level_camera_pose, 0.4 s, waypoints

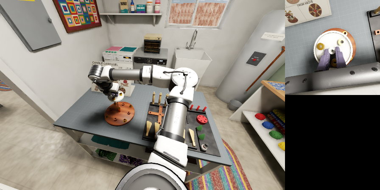R -183 415 478, 9 91 41, 98 0 -21, 17. Base. Camera 1445, 0 66 75, 100 0 0
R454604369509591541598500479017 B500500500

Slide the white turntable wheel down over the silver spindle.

R454610369509591541598500479000
